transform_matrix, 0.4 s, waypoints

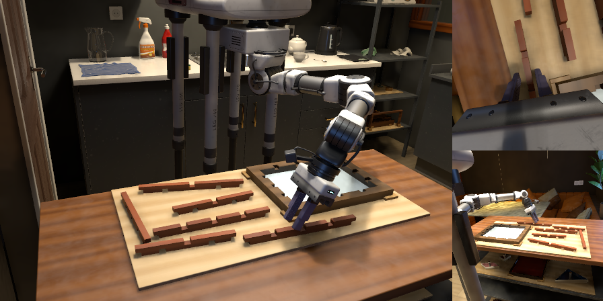R 776 -356 51, -11 -42 -90, -96 26 0, 31. Base. Camera 1288 -921 544, -74 53 -40, 57 82 3
matrix: -0.237 -0.965 -0.114 0.776 -0.867 0.262 -0.424 -0.356 0.439 -0.002 -0.898 0.051; gripper: 0.031
base: 0.000 0.000 0.000

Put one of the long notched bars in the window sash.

matrix: -0.237 -0.965 -0.114 0.777 -0.867 0.262 -0.424 -0.357 0.439 -0.002 -0.898 0.030; gripper: 0.000
